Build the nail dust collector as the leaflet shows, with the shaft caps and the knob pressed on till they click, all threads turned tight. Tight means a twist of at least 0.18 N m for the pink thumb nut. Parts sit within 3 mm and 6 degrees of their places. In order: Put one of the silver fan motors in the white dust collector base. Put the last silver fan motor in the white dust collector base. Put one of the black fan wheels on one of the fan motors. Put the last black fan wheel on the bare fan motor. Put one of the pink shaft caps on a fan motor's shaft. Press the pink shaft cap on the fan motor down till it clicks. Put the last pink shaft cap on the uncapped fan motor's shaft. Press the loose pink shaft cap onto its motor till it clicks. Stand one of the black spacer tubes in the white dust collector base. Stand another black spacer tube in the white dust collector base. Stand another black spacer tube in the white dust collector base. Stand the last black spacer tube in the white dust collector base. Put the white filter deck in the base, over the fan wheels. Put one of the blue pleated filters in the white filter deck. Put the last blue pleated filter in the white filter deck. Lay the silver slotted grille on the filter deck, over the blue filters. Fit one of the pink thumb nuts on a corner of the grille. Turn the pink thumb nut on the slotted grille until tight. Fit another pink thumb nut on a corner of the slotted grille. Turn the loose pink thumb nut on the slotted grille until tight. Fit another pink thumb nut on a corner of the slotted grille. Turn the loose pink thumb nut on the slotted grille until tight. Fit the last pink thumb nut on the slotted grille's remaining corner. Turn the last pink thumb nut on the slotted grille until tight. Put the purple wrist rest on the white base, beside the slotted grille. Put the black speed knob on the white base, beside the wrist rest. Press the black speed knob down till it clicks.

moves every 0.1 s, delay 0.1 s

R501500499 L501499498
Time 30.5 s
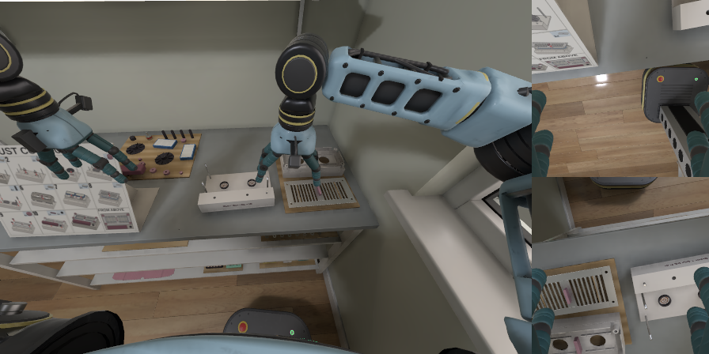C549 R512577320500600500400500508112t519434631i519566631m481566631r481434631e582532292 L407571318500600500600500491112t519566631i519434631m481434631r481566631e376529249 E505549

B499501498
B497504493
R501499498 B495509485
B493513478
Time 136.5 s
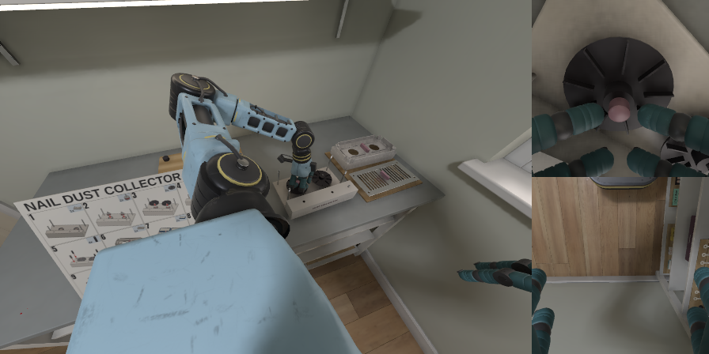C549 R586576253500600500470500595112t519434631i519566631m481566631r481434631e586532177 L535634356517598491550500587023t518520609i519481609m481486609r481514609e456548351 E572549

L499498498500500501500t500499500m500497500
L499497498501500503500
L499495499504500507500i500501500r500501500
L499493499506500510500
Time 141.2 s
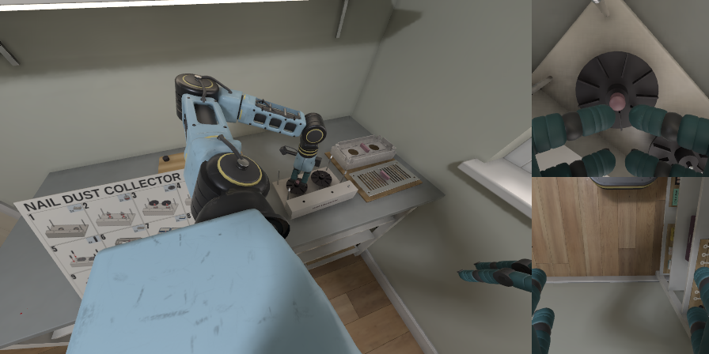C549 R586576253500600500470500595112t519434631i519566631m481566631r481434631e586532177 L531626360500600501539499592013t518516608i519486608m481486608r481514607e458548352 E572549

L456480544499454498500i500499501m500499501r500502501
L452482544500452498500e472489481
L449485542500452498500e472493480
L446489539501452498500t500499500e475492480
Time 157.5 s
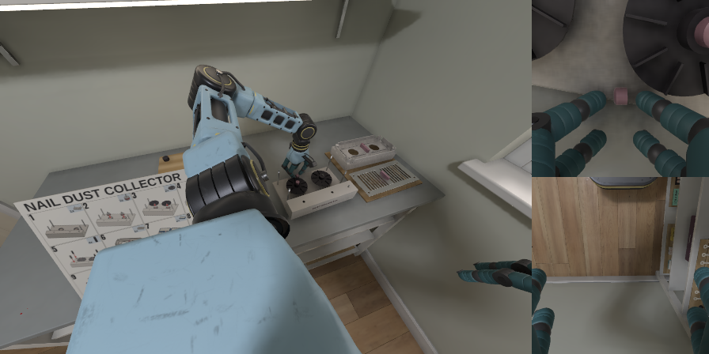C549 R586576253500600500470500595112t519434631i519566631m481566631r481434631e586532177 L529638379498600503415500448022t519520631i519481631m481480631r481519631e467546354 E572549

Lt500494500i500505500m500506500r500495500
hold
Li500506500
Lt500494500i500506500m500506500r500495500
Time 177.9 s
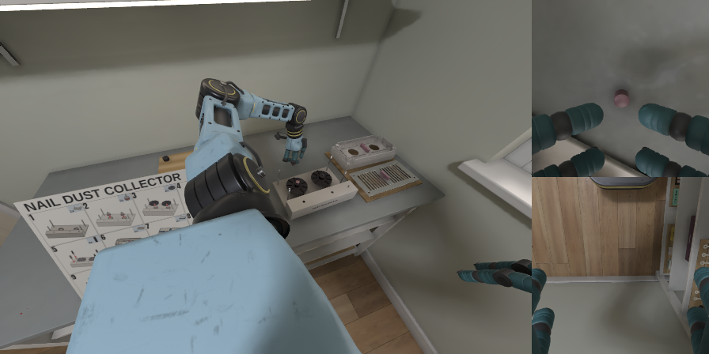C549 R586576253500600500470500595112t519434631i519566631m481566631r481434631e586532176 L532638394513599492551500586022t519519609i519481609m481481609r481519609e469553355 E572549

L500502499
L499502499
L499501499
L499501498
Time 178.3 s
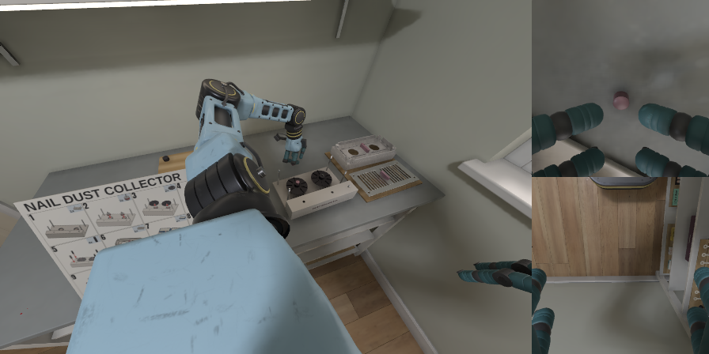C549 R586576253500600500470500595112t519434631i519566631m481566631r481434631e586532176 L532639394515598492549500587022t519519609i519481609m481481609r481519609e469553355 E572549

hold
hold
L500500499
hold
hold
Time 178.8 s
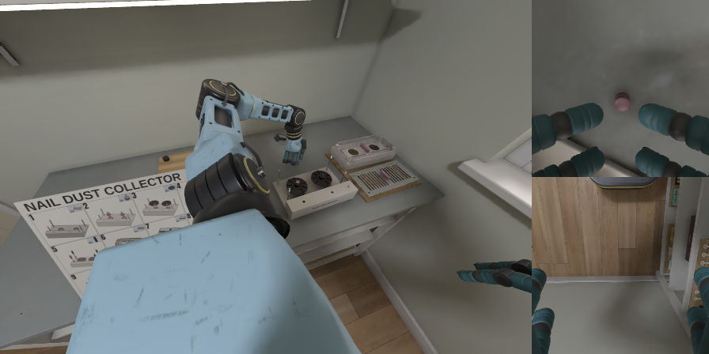C549 R586576253500600500470500595112t519434631i519566631m481566631r481434631e586532176 L532640394515598491549500587022t519519609i519481609m481481609r481519609e469553355 E572549

hold
L504506496
L507513494
L508518494
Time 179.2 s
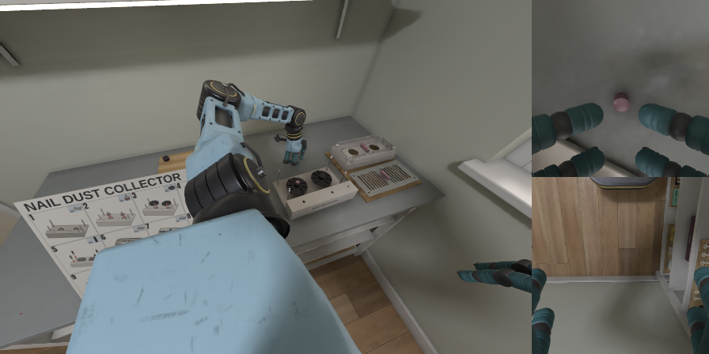C549 R586576253500600500470500595112t519434631i519566631m481566631r481434631e586532176 L533641394515598491549500587022t519519609i519481609m481481609r481519609e470554355 E572549

L505518496
L502512498
hold
hold
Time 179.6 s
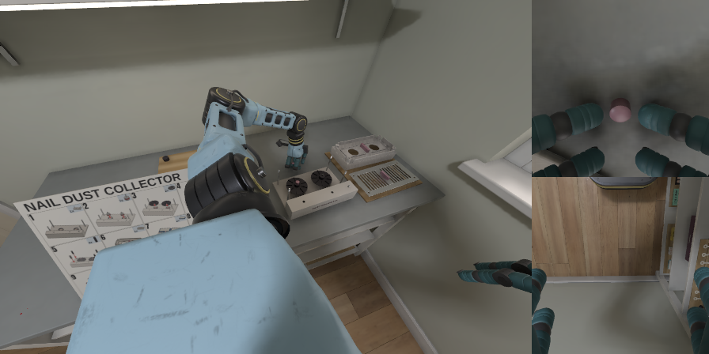C549 R586576253500600500470500595112t519434631i519566631m481566631r481434631e586532176 L535646393515598491549500587021t519519609i519481609m481481609r481519609e472558356 E572549

Lt500495500i500505500m500505500r500495500
hold
hold
L499501498t500496501i500504501m500505500r500495500
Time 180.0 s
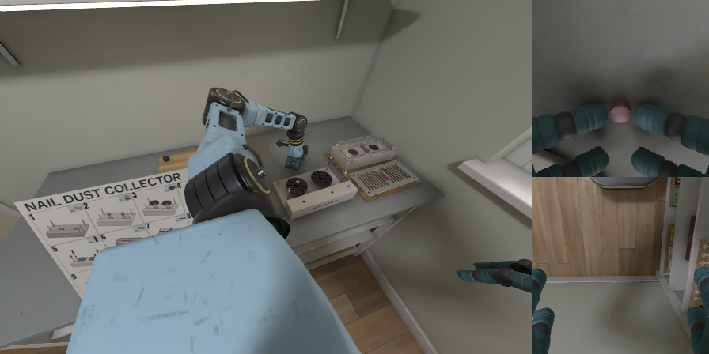C549 R586576253500600500470500595112t519434631i519566631m481566631r481434631e586532177 L535646393515599492549500587014t519515608i519485608m481485609r481515609e472558356 E572549

Lt500496501i500504501m500505500r500495500
Lt500501501i500499501m500505500r500495500
Lm500505500r500495500
Lm500505500r500495500
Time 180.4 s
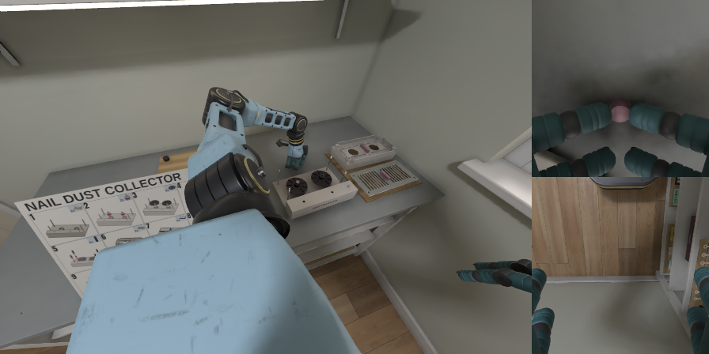C549 R586576253500600500470500595112t519434631i519566631m481566631r481434631e586532177 L535646393515599492549500587010t519513609i519486609m481490609r481510609e472558356 E572549

Lm500505500r500495500
Lt500500501i500500501m500500499r500500499
Lt500499500i500501500m500500499r500500499
Li500502500m500500499r500500499
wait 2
L500488498
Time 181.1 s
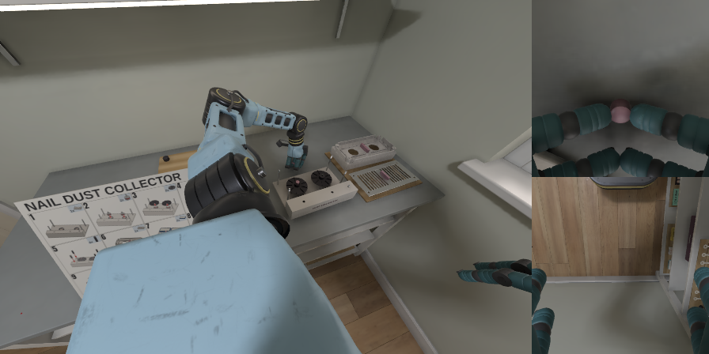C549 R586576253500600500470500595112t519434631i519566631m481566631r481434631e586532177 L535646393515599492549500587011t519514608i519487608m481492608r481507608e472558356 E572549

L501474496
L508461489
L516455480
L525455470
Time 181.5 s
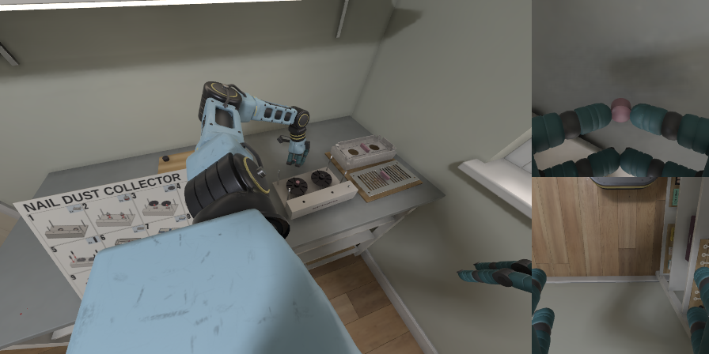C549 R586576252500600500470500595112t519434631i519566631m481566631r481434631e586532176 L536638391515599492549500587011t519514609i519487609m481493608r481507608e470554355 E572549

L532458464
L537465459
L540475456
L540490456500501500500
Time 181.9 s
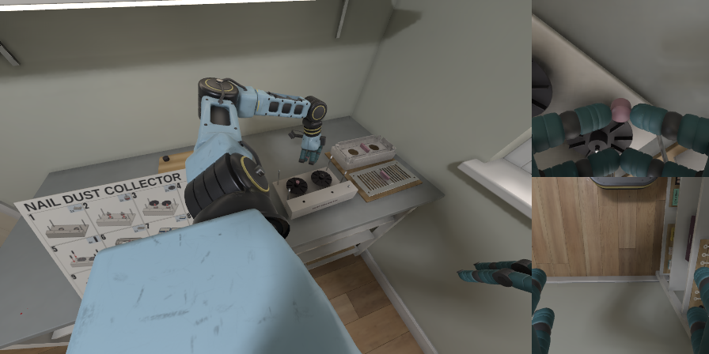C549 R586576253500600500470500595112t519434631i519566631m481566631r481434631e586532177 L547625380515599492549499587011t519514609i519487609m481493608r481507608e469552355 E572549

L538503458
L529514467e520520502
L518518478e516514501
L509514488
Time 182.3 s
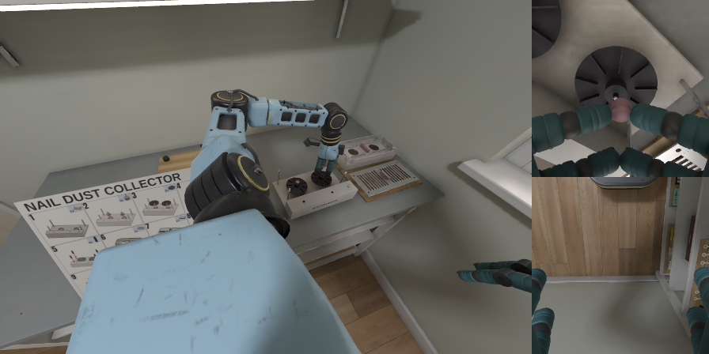C549 R586576253500600500470500595112t519434631i519566631m481566631r481434631e586532177 L559626367515599492550500587011t519514609i519487609m481493608r481507608e475559356 E572549

hold
hold
hold
hold
L499503499500500499500
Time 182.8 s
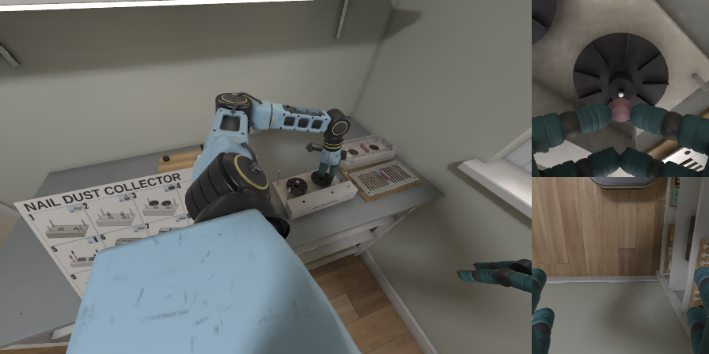C549 R586576253500600500470500595112t519434631i519566631m481566631r481434631e586532177 L560629366515599492550500587011t519514609i519487609m481493608r481507608e478561356 E572549

L499507499499500499500
L499509499
L500509499
L500508499
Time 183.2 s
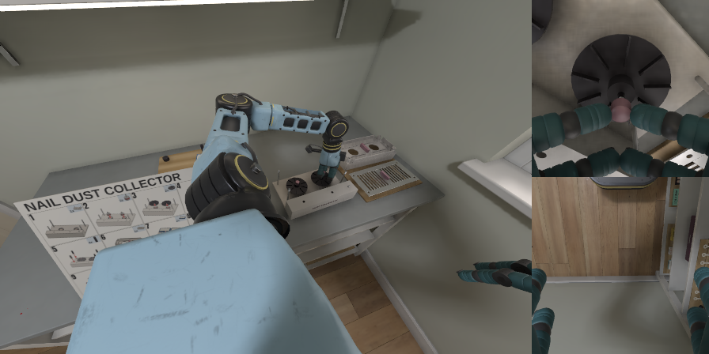C549 R586576253500600500470500595112t519434631i519566631m481566631r481434631e586532177 L560631366516598491550500587011t519514609i519487609m481493608r481507608e478561356 E572549

L500507499
hold
L499502499
hold
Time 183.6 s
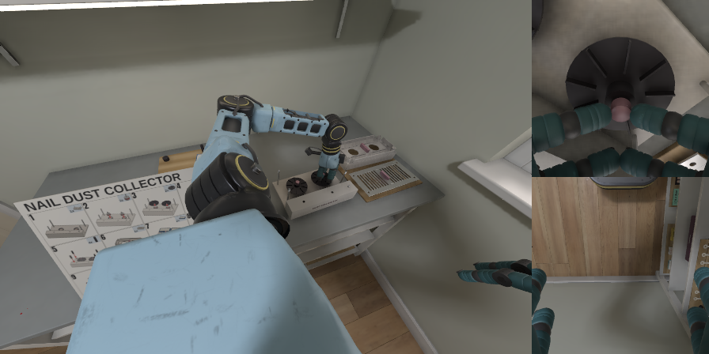C549 R586576253500600500470500595112t519434631i519566631m481566631r481434631e586532177 L560634366516598491550500587011t519514609i519487609m481493608r481507608e478562356 E572549

hold
hold
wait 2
L500500498
hold
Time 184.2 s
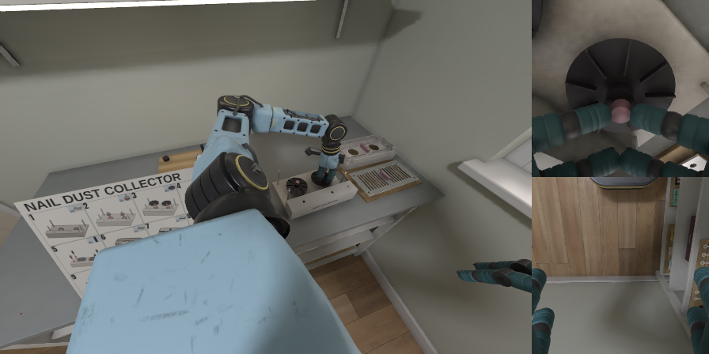C549 R586576253500600500470500595112t519434631i519566631m481566631r481434631e586532177 L560634366516598491550500587011t519514609i519487609m481493608r481507608e478562356 E572549

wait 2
Li500501499
Lt500500501i500500501
Lt500502500i500498500m500498500r500502500
Lt500505500i500495500m500495500r500505500
Lt500507499i500493499m500489500r500511500
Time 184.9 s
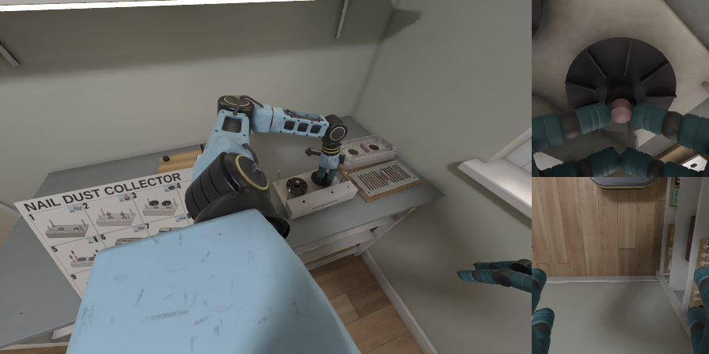C549 R586576253500600500470500595112t519434631i519566631m481566631r481434631e586532177 L560634366516598491550500587013t519515609i519486609m481492608r481508608e478562356 E572549

Lt500505500i500495500
Lt500501500i500498500
hold
L499498499501500501500
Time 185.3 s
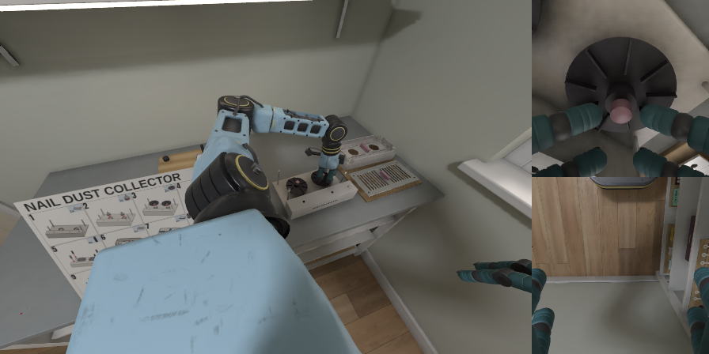C549 R586576253500600500470500595112t519434631i519566631m481566631r481434631e586532177 L560634365516598491550500587023t519520609i519481609m481482609r481518609e478562356 E572549

L499496499503500504500
L499494499505500508500
L499492499507500510500
L500492499507500511500
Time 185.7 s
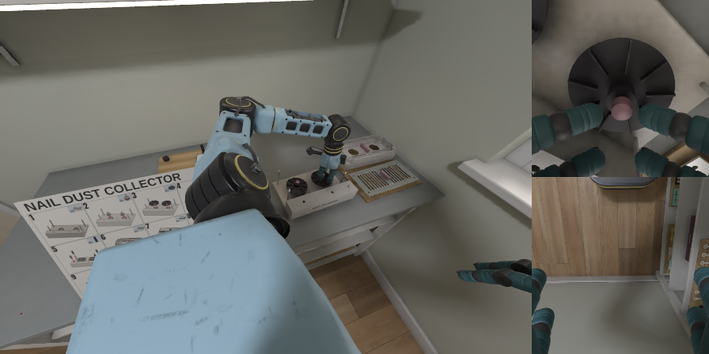C549 R586576253500600500470500595112t519434631i519566631m481566631r481434631e586532177 L560633366510599494550500586022t519519609i519481609m481481609r481518609e480563356 E572549

L500493499505500509500
L500495499504499506500
hold
hold
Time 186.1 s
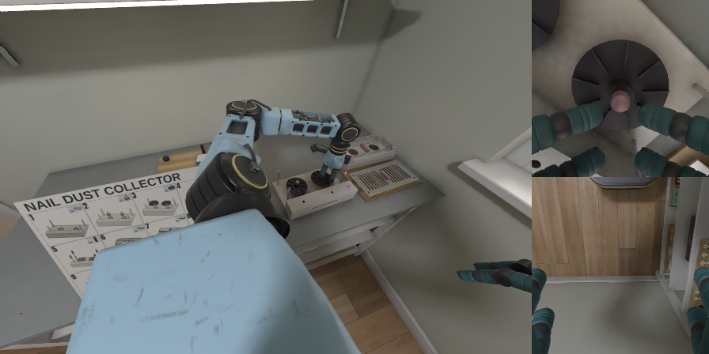C549 R586576253500600500470500595112t519434631i519566631m481566631r481434631e586532177 L560631366501600500550500587022t519519609i519481609m481481609r481518609e484565356 E572549

hold
hold
Lt500495500i500505500m500504500r500496500
hold
Lt500495500m500504500r500496500
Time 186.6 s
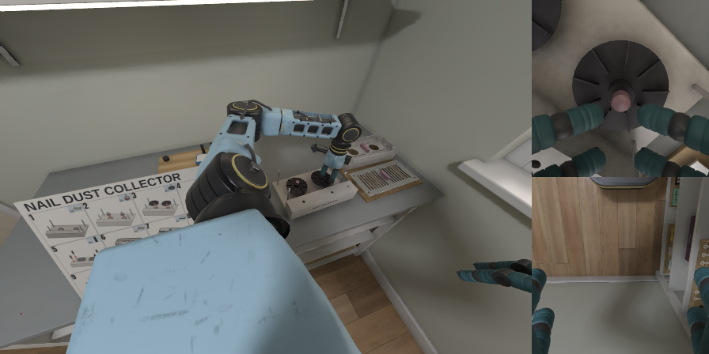C549 R586576253500600500470500595112t519434631i519566631m481566631r481434631e586532177 L560631366500600501550499587016t519516609i519484609m481484609r481516608e484565356 E572549

Lt500495500i500505500m500504500r500496500
Lt500495500i500505500m500504500r500496500
Lt500495500m500504500r500496500
Lt500495500i500505500m500504500r500496500
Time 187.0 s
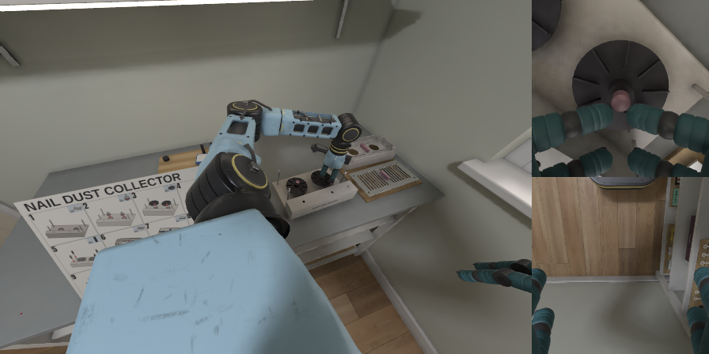C549 R586576253500600500470500595112t519434631i519566631m481566631r481434631e586532177 L560631366501600501550499587006t519511609i519488609m481487608r481512608e484565356 E572549

Lt500495500i500505500m500504500r500496500
Lt500495500i500505500m500504500r500496500
Lt500497500i500505500m500504500r500496500
L499500499m500504501r500496501
L499503499500501500500i500502499m500501500r500499500
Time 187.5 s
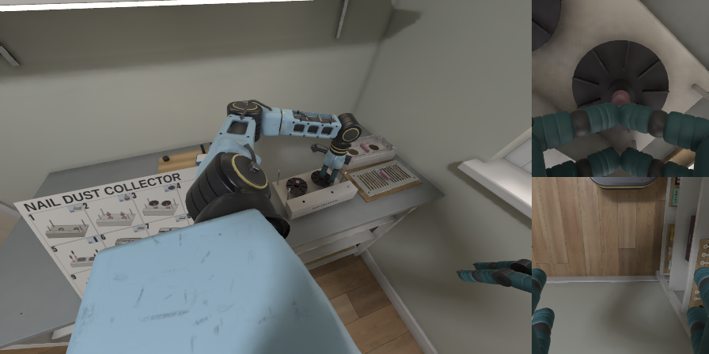C549 R586576253500600500470500595112t519434631i519566631m481566631r481434631e586532177 L560631366501600501550499587000t519506610i519493610m481493609r481507609e484565356 E572549

L499506498t500497498i500503497m500502499r500498499
L499508498m500502498r500498498
L499509499t500495497i500507495m500505496r500495496
L499511499t500491493i500513490m500512490r500488490
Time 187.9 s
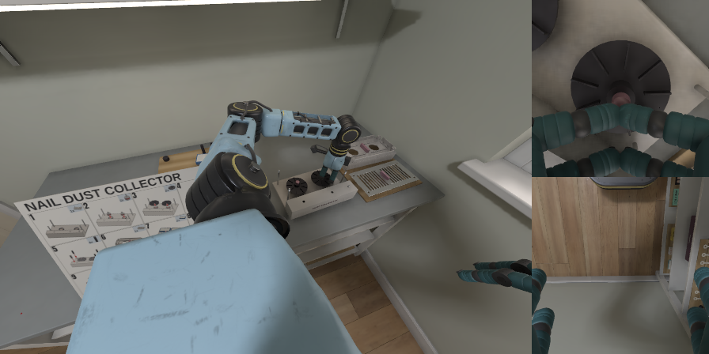C549 R586576253500600500470500595112t519434631i519566631m481566631r481434631e586532177 L560633366501600501550499586000t519505608i519493609m481493609r481507609e484566356 E572549

L499512499t500488489i500519483m500517483r500483483
L499513500t500488490
L499513500499500500500
Lt500489493i500517487r500485485
